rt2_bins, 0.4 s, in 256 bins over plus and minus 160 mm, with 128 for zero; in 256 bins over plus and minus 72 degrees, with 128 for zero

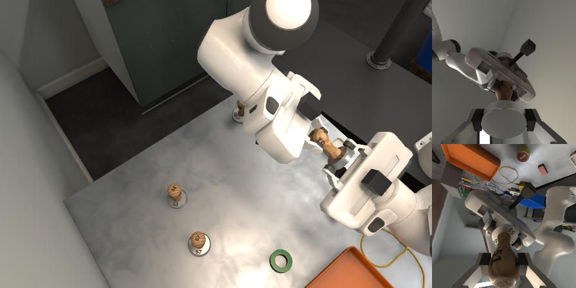R 482 91 282, -21 88 -44, -91 -33 -24, 33. L 470 143 255, 21 -88 44, 94 5 -34, 50. Camera 823 163 796, -33 -34 -88, -71 70 0

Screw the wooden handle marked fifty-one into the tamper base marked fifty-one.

0 128 128 128 106 179 94 111 128 128 128 134 73 154 127
